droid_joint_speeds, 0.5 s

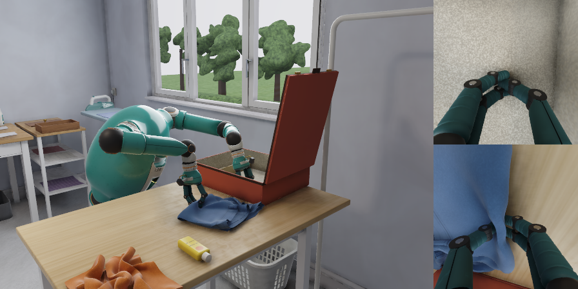R joints 97 98 -75 129 -96 72 73, 439 -324 26, 16 -4 -99, -95 27 -17, 2, tips 0 -20 144, 12 0 145, -12 -1 144. L joints 105 31 -65 83 -116 79 -45, 598 -64 18, 32 -18 -93, -49 -87 0, 0, tips 0 -5 139, 12 -2 145, -12 11 137. Torso joints 356. Base. Camera 909 -1606 624, -27 93 -25, 96 28 -1

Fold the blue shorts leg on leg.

[-0.01, 0.03, 0.01, 0.09, -0.02, 0.02, 0.10, 1.00, 0.000, 0.000, 0.000, 0.000, 0.000, 0.000, 0.000, 0.000, 0.000, 0.00, 0.00, 0.00, 0.00, 0.00, 0.00, 0.00, 1.00, 0.000, 0.000, 0.000, 0.000, 0.000, 0.000, 0.000, 0.000, 0.000, 0.000, 0.000, 0.000, 0.000]
